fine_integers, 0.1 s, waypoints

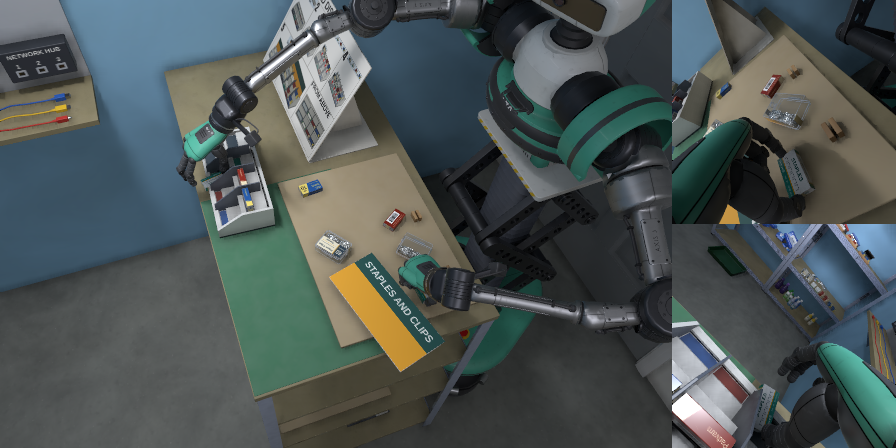R 736 -200 929, 3 -7 -100, 98 18 2, 59, tips 14 10 125, 24 84 126, 6 83 126, -10 40 66, -21 39 59. L 371 221 887, 0 -1 -100, -4 100 -1, 31, tips 16 -15 124, 15 -77 125, 7 -45 63, -11 -43 56, -22 -42 51. Base. Camera 756 674 1926, -21 -53 -82, -94 34 3
73577,-20015,92894,19682,23598,-449,5906,1446,965,12477,2392,8404,12574,613,8337,12552,-981,3992,6585,-2094,3925,5939,37147,22117,88739,679,-31362,96,3119,1555,-1487,12427,1550,-7682,12531,663,-4529,6283,-1054,-4279,5610,-2213,-4168,5057,0,0,0

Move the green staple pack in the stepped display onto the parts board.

73776,-19993,92028,19691,23586,-446,5918,1450,954,12476,2391,8422,12574,611,8348,12551,-987,3987,6546,-2139,3926,5876,37142,22121,88733,717,-31344,101,1591,1684,-2884,12225,1674,-6282,12321,665,-4441,6277,-983,-4219,5574,-2177,-4167,5039,-1,-15,-5
